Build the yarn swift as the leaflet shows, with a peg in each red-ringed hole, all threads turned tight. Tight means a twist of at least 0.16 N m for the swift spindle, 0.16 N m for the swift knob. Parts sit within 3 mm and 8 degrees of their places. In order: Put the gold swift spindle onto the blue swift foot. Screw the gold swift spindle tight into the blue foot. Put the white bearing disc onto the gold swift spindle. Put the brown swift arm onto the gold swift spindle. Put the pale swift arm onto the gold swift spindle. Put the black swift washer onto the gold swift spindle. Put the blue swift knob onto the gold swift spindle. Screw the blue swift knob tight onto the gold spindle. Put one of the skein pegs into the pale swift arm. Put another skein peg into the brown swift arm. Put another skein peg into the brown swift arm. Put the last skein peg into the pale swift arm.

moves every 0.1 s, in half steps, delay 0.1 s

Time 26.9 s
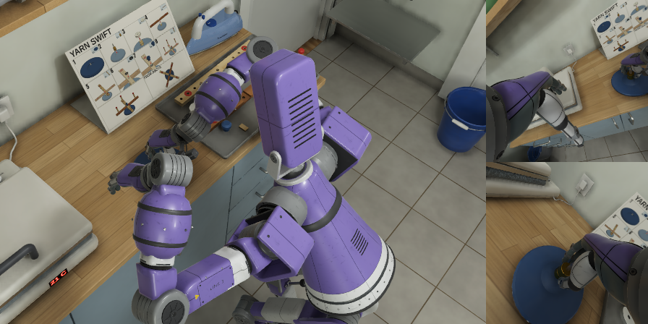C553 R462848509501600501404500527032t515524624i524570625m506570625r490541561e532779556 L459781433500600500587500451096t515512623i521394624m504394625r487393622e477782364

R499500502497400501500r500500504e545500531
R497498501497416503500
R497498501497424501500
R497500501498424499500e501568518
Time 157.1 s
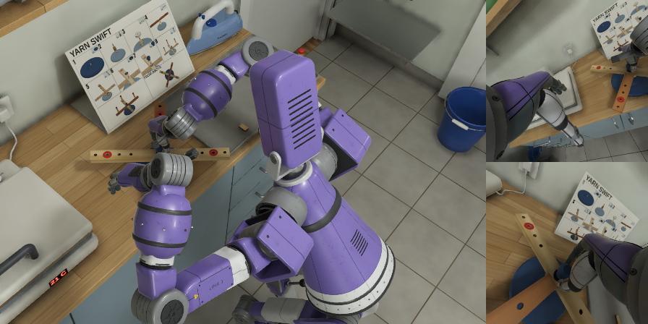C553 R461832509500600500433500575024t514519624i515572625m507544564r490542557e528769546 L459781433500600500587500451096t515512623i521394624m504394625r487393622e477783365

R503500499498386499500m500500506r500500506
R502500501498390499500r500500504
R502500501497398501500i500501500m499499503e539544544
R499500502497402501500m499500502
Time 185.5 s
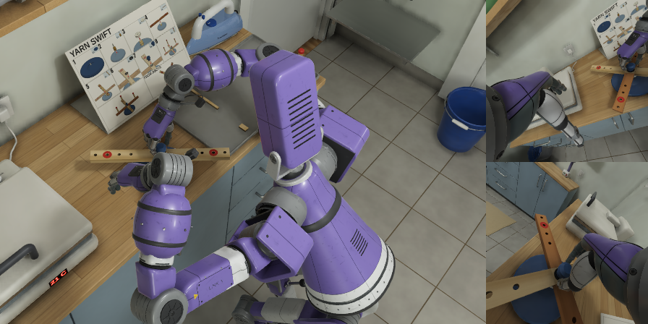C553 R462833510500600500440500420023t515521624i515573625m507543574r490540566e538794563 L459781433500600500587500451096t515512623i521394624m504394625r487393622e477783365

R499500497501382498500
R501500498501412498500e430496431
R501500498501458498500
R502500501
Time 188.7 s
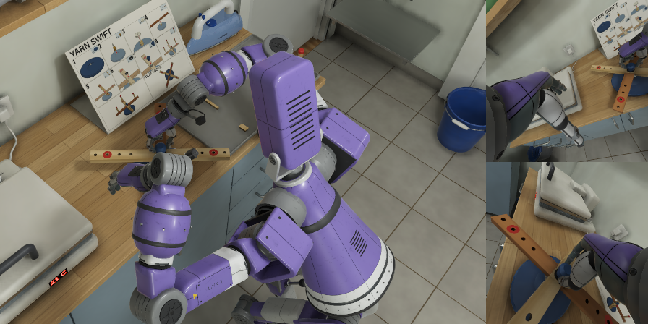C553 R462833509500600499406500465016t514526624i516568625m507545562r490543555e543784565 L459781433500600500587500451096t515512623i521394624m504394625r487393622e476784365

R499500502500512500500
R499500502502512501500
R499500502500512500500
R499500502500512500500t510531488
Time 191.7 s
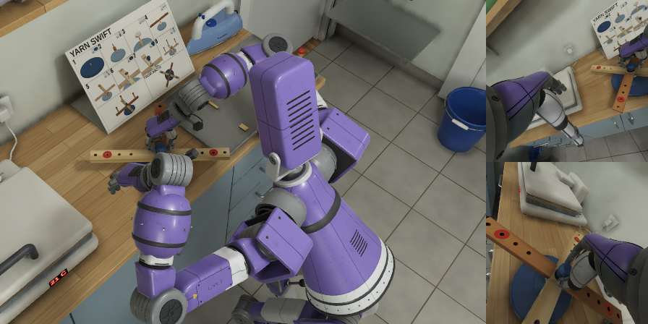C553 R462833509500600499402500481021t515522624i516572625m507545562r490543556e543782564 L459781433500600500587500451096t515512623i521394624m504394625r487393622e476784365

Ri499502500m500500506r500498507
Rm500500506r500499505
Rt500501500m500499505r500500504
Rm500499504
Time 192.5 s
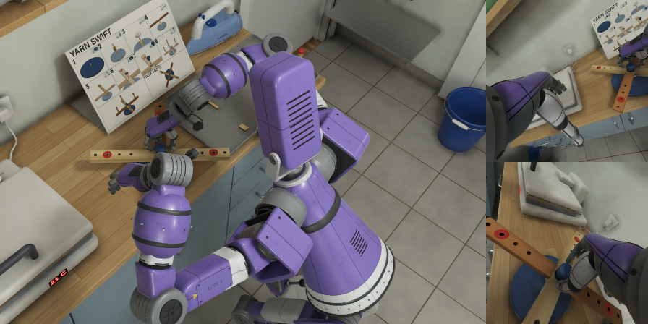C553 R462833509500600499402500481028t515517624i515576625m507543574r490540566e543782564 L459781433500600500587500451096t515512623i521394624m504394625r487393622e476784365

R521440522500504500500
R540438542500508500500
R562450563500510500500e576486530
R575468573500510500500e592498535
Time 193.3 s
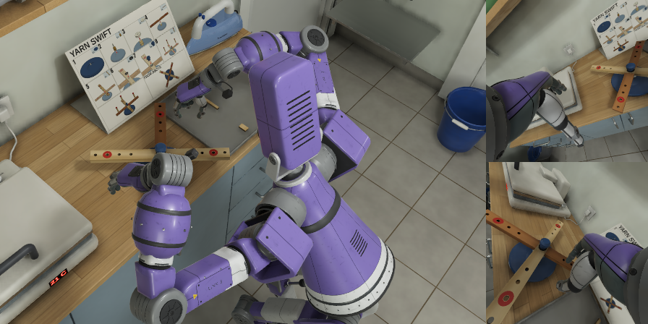C553 R484817532500600500400499493028t515517624i515576625m507543574r490540566e569780573 L459782433500600500587500451096t515512623i521394624m504394625r487393622e476784365

R579494582500512500500
R578494579501512498500
R580494580501512498500
R579494582501512498500
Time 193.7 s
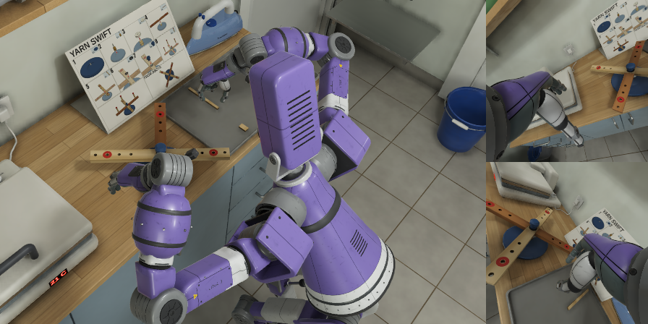C553 R501816549499600499400499502028t515517624i515576625m507543574r490540566e590787575 L459781433500600500587500451096t515512623i521394624m504394625r487393622e476784365

R581494583501512498500
R579494582501512498500
R578494579501512498500
R579494582501514498500
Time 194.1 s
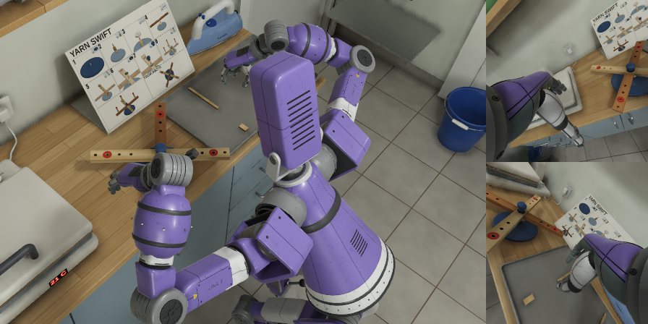C553 R515815564499600500400499510028t515517624i515576625m507543574r490540566e608795572 L459781433500600500587500451096t515512623i521394624m504394625r487393622e476784365

R581494583501514498500
R581496583500512500500
R578504579500512500500
R576514576501512498500
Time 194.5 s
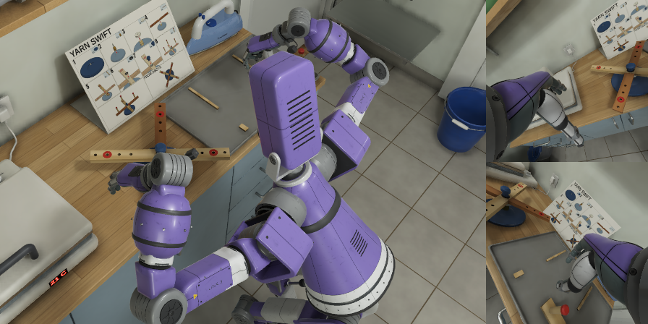C553 R535814583499600500402499520028t515517624i515576625m507543574r490540566e620802567 L459781433500600500587500451096t515512623i521394624m504394625r487393622e476784365

R562532563501510498500
R545548547501508498500
R523554526
R507546508
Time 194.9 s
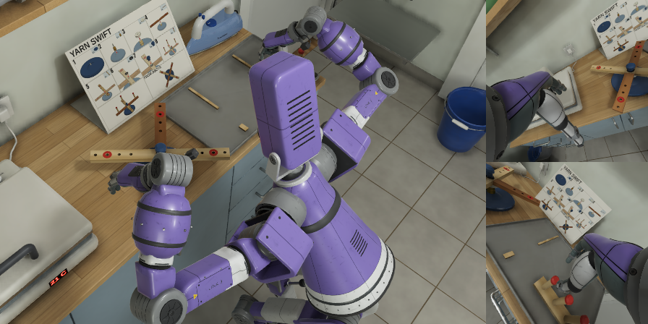C553 R546821595500600500404500527028t515517624i515576625m507543574r490540566e628806562 L459781433500600500587500451096t515512623i521394624m504394625r487393622e476784365

R500526500
hold
R500502500
hold
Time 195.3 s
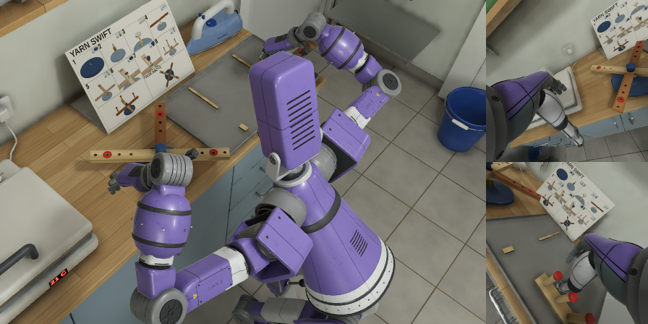C553 R547826595500600500404500527028t515517624i515576625m507543574r490540566e630807560 L459781433500600500587500451096t515512623i521394624m504394625r487393622e476784365

hold
hold
R500518500t500501500i500499500
R500538500t500508499i501491499m500500499
R500544500t500502500i500497500m499500500
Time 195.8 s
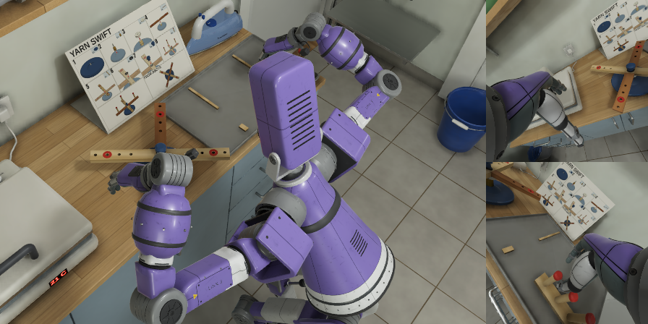C553 R547826595500600500404500527028t515517624i515576625m507543574r490540566e631807559 L459781433500600500587500451096t515512623i521394624m504394625r487393622e476784365

R500536500t500505499i500495499
R500522500t501515497i502486497m500500498r500500498
Rt500501500i500498500m500501500r500500501e501508498
Rt500495501i499505501r500500501
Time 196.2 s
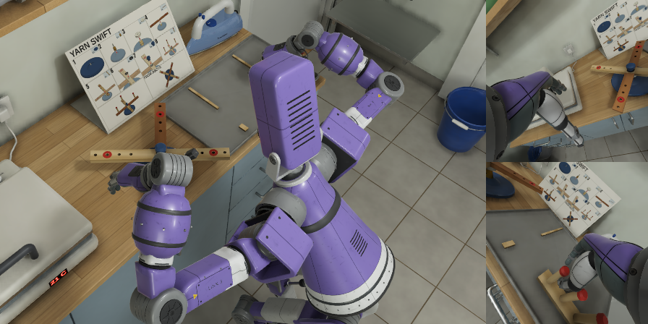C553 R547835595500600500404500527014t515526623i516567624m506543573r490540565e633808558 L459781433500600500587500451096t515512623i521394624m504394625r487393622e476784365

Rt499491502i498509502m500500502
Rt499496501i499504501
Rt500499500i500501500
hold
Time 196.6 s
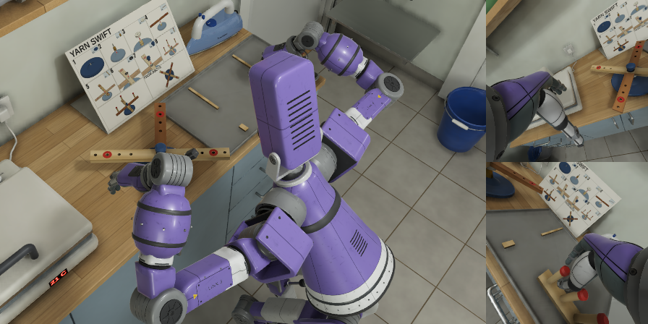C553 R547835595500600500404500527022t515521624i515572625m506543575r490540566e632809558 L459781433500600500587500451096t515512623i521394624m504394625r487393622e476784365

hold
Rt500504500i500497500
Rt500505500i500495500
Rt500505500i500495500
Rt500504500i500495500
Rt500504500i500495500
Rt500504500i500495500
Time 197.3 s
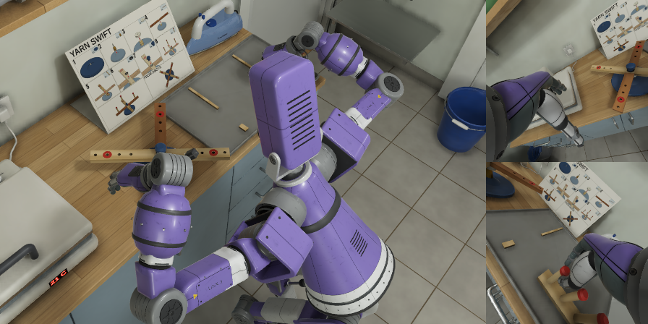C553 R547835595500600500404500527014t515526624i515567626m506543574r490540566e632809558 L459781433500600500587500451096t515512623i521394624m504394625r487393622e476784365

Rt500504500i500495500
Rt500500499i500498500
Rt501505499i501494498m500500499r500500499
Rt501510497i502490496m500500497r500500497
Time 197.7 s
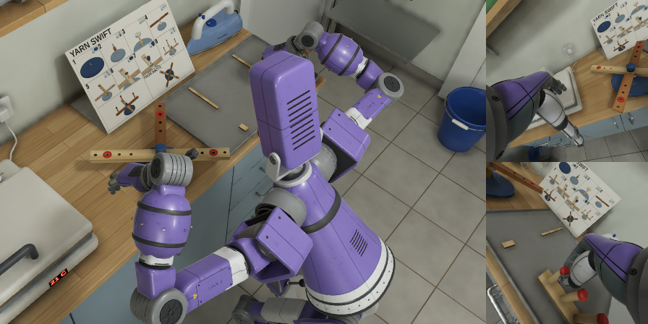C553 R547835595500600500404500527009t515529624i515563626m506543574r490540566e632809558 L459781433500600500587500451096t515512623i521394624m504394625r487393622e476784365

Rt501513497i502488496
Rm500500497r500500497
Rm500500497r500500497
Rm500500497r500500497
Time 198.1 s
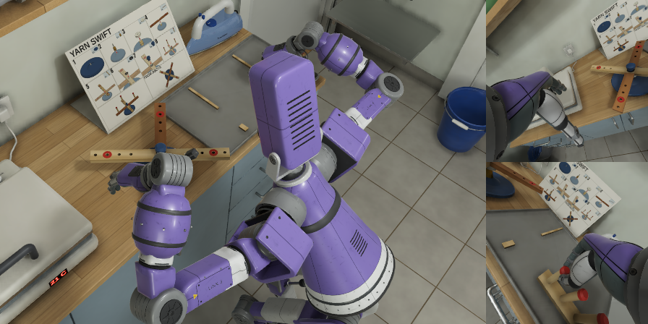C553 R547835595500600500404500527008t515530624i516562625m506544571r490540563e632809558 L459781433500600500587500451096t515512623i521394624m504394625r487393622e476784365

Rm500500497r500500497
hold
Rm500500497r500501497
hold
Rm500500497r500501498
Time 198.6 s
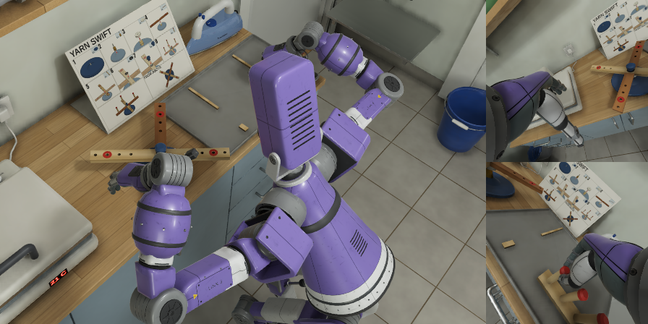C553 R547835595500600500404500527008t515530624i516562625m506544567r490541559e632809558 L459781433500600500587500451096t515512623i521394624m504394625r487393622e476784365

R500496500
R500476500m500501498r500501499
R496452498
R483434488
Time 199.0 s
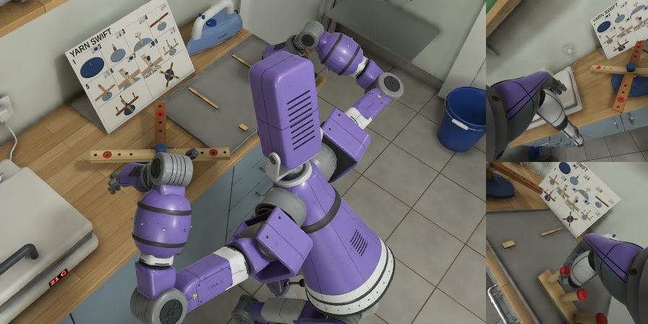C553 R547833596500600500404500527008t515530624i516562625m506544564r490542557e632809558 L459781433500600500587500451096t515512623i521394624m504394625r487393622e476784365

R465428475
R440438458
R423454443
R409468435
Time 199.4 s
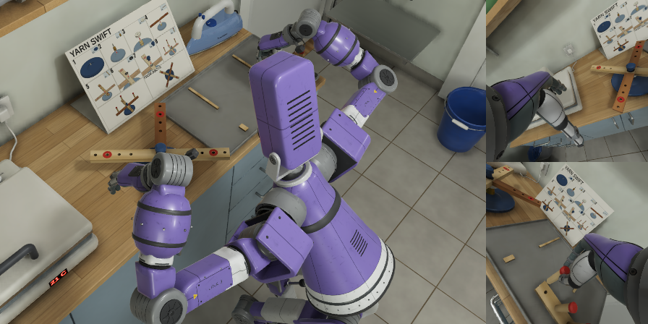C553 R540819591500600500404500527008t515530624i516562625m506545563r490542556e626804563 L459781433500600500587500451096t515512623i521394624m504394625r487393622e476784365

R407480434
R406482431
R408484432
R406484431e414462525
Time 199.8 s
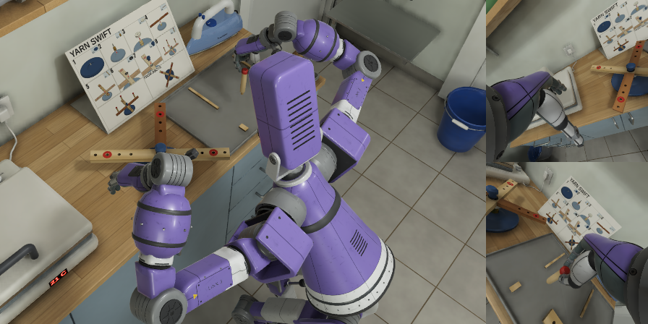C553 R523814579500600500404500527008t515530624i516562625m506545563r490542556e611798571 L459781433500600500587500451096t515512623i521394624m504394625r487393622e476784365

R409484435e410460519
R407482434e405454512
R409484435
R407484434
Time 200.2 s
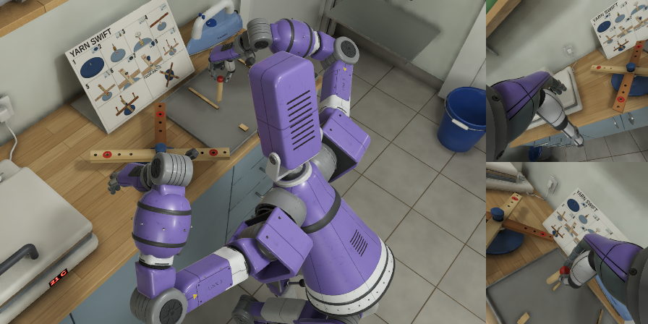C553 R501811563501600500404501527008t515530624i516562625m506545563r490542556e592789575 L459781433500600500587500451096t515512623i521394624m504394625r487393622e476784365

R405484433
R406484431
R408484432t502512496m500500499r500501500e400462473
R406484431
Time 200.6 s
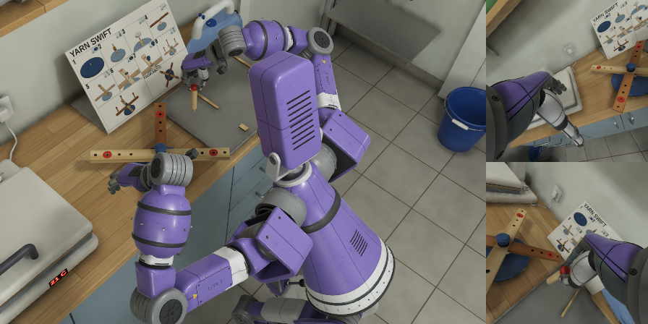C553 R482807549501600500404501527008t515530624i516562625m506545563r490542556e570782574 L459781433500600500587500451096t515512623i521394624m504394625r487393622e476784365

R407482434
R409484435
R407484434
R407484434e411478436
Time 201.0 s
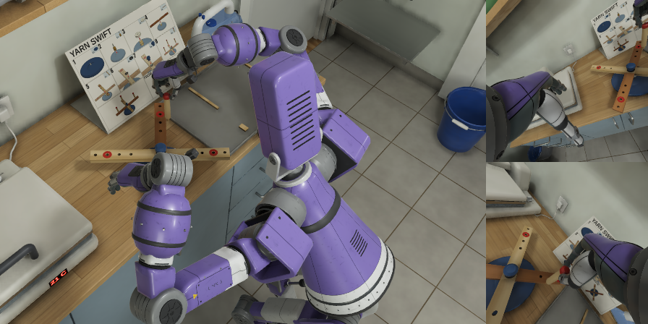C553 R462804534501600500404501527008t516530624i516562625m506545562r490543556e549775565 L459781433500600500587500451096t515512623i521394624m504394625r487393622e476784365

R409484435e418478428
R407484434e418484419
R407486434e419492411
R407492434e425498405
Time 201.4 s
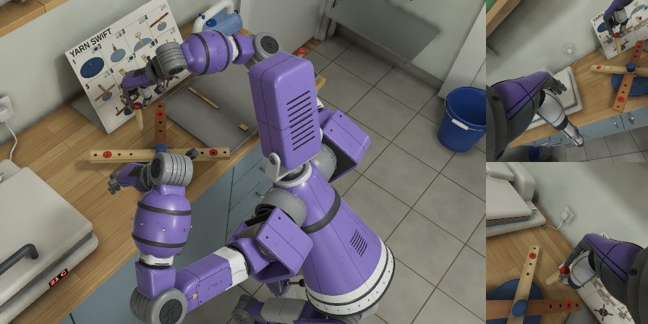C553 R443800520501600500404501527008t516530624i516562625m506545562r490543556e530771549 L459782433500600500587500451096t515512623i521394624m504394625r487393622e476784365

R410506437e431506401
R432528452
R455546469
R477548487
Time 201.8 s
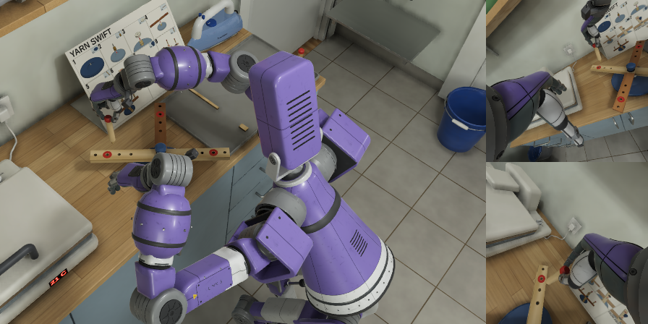C553 R425802507501600500404501527008t516530624i516562625m506545562r490543556e516773530 L459782432500600500587500451096t515512623i521394624m504394625r487393622e476784365

R490540498
R499522502
hold
hold
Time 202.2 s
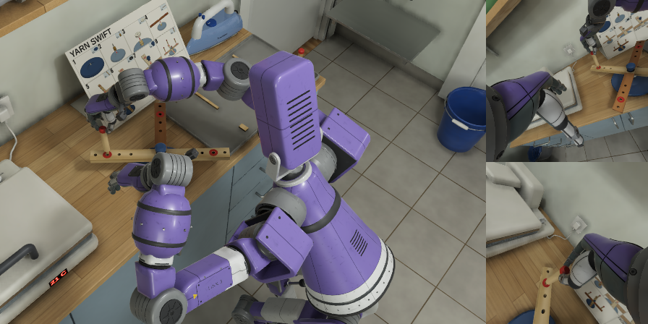C553 R422810506500600500404500527008t516530624i516562625m506545562r490543556e513777529 L459781433500600500587500451096t515512623i521394624m504394625r487393622e476784365

hold
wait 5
R499502502
R498506504
R497510503
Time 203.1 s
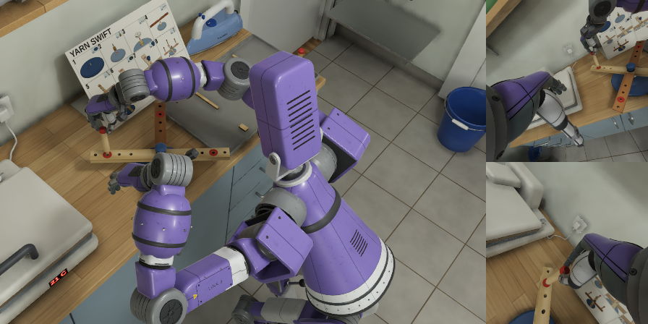C553 R422810506500600500404500527008t516530624i516562625m506545562r490543556e514777529 L459781433500600500587500451096t515512623i521394624m504394625r487393622e476784365

R497510503t500511497i501488496
R497510501
R499512502
R500512500
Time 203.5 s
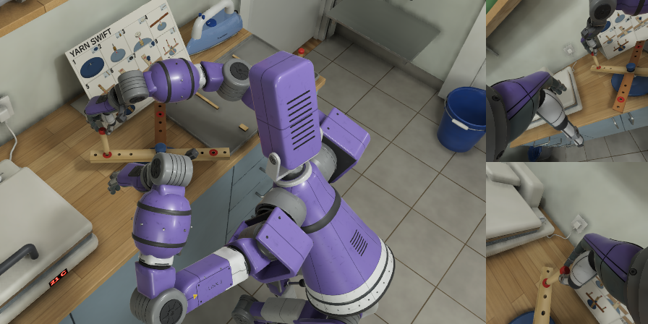C553 R421812506500600500404500527008t516530624i515562625m506545562r490543556e513778529 L459781433500600500587500451096t515512623i521394624m504394625r487393622e476784365

R500512500
R500510500
R500510500
R500510500
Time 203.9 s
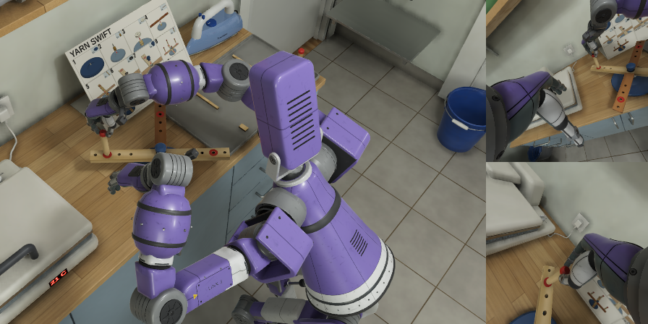C553 R421815506500600500404500527008t516530624i515562625m506545562r490543556e513779530 L459781433500600500587500451096t515512623i521394624m504394625r487393622e476784365

R500510500
hold
hold
hold
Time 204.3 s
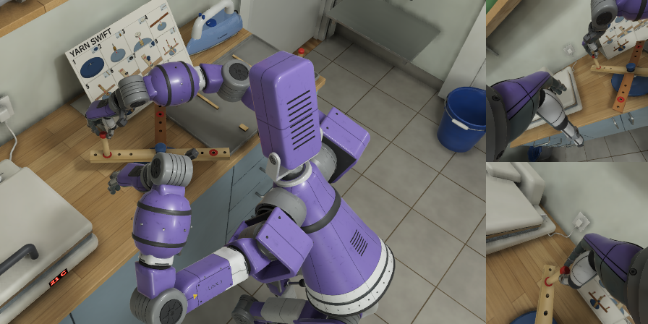C553 R421816506500600500404500527008t516530624i515562625m506545562r490543556e513780531 L459781433500600500587500451096t515512623i521394624m504394625r487393622e476784365

hold
hold
hold
Rt500506499i501494499
Rt501500500i500499500
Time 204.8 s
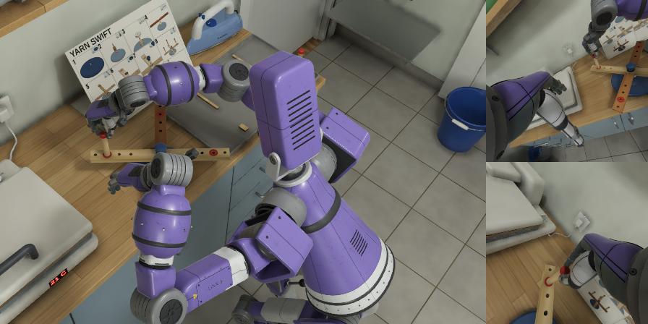C553 R421816506500600500404500527008t516530624i515562625m506545562r490543556e513780531 L459781433500600500587500451096t515512623i521394624m504394625r487393622e476784365

Rt500499500i500501500
Rt500498500i500501500
Rt500498500i500502500
Rt500498500i500503500
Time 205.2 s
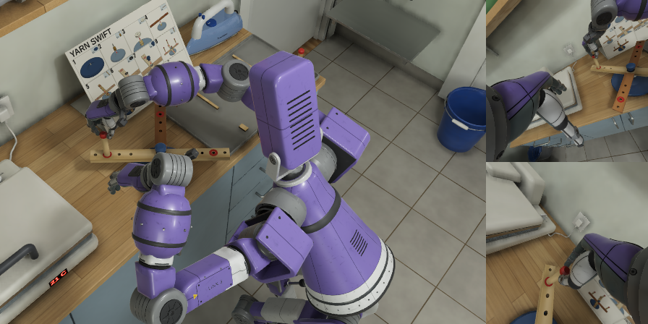C553 R421816506500600500404500527011t516528624i515564626m506545562r490543556e513780531 L459781433500600500587500451096t515512623i521394624m504394625r487393622e476784365

Rt500494500i500507500m500499504r500498504
Ri500507500m500499506r500499505
Rm500500506r500499505
Rm500500506r500499505
